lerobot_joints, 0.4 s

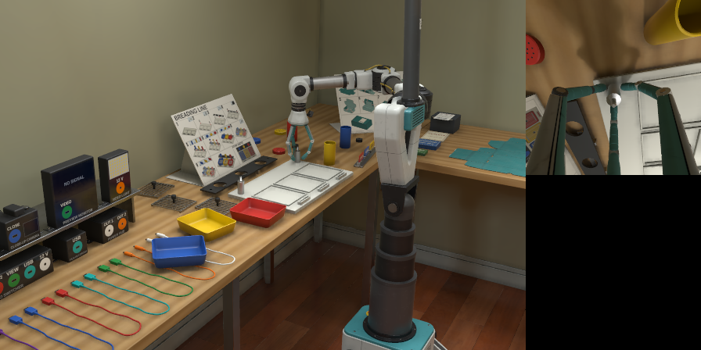R joints 96 56 -96 92 -89 85 77, 553 -270 892, 0 1 -100, -76 65 0, 34, tips 0 -23 199, 21 11 199, -20 13 199. Torso joints 319. Base. Camera -685 2014 1794, 49 -80 -35, -85 -53 0
{"j1.pos": 95.6, "j2.pos": 55.6, "j3.pos": -96.2, "j4.pos": 91.5, "j5.pos": -89.1, "j6.pos": 85.3, "j7.pos": 76.6, "grip.pos": 19, "thumb_x.pos": 0.0, "thumb_y.pos": -22.6, "thumb_z.pos": 199.0, "index_x.pos": 20.7, "index_y.pos": 11.2, "index_z.pos": 199.0, "middle_x.pos": -19.6, "middle_y.pos": 12.9, "middle_z.pos": 199.3, "t1.pos": 319.4, "forward.pos": 0.0, "left.pos": 0.0, "turn_left.pos": 0.0}

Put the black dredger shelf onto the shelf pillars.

{"j1.pos": 97.7, "j2.pos": 55.7, "j3.pos": -95.1, "j4.pos": 91.7, "j5.pos": -87.8, "j6.pos": 88.2, "j7.pos": 76.8, "grip.pos": 20, "thumb_x.pos": 0.0, "thumb_y.pos": -23.6, "thumb_z.pos": 199.3, "index_x.pos": 21.0, "index_y.pos": 11.5, "index_z.pos": 199.1, "middle_x.pos": -20.5, "middle_y.pos": 12.5, "middle_z.pos": 199.8, "t1.pos": 319.4, "forward.pos": 0.0, "left.pos": -0.2, "turn_left.pos": 0.0}
